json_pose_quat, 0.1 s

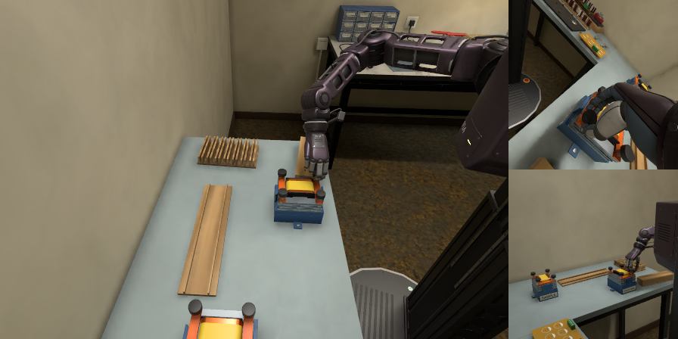R 420 13 116, 0 0 -100, -37 93 0, 23, tips 13 21 105, 20 57 106, 5 57 106, -8 34 56, -18 33 50. Base. Camera 382 652 662, 25 -71 -66, -94 -34 1
{"arm": {"position": [0.420, 0.013, 0.116], "rotation": [0.001, -0.189, 0.982, -0.001], "gripper": 0.023, "thumb": [0.013, 0.021, 0.105], "index": [0.020, 0.057, 0.106], "middle": [0.005, 0.057, 0.106], "ring": [-0.008, 0.034, 0.056], "little": [-0.018, 0.033, 0.050]}, "base": [0.000, 0.000, 0.000]}

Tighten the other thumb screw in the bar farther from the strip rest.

{"arm": {"rotation": [0.001, -0.167, 0.986, -0.001], "gripper": 0.019, "thumb": [0.013, 0.026, 0.105], "index": [0.019, 0.057, 0.105], "middle": [0.005, 0.057, 0.105], "ring": [-0.008, 0.033, 0.055]}}
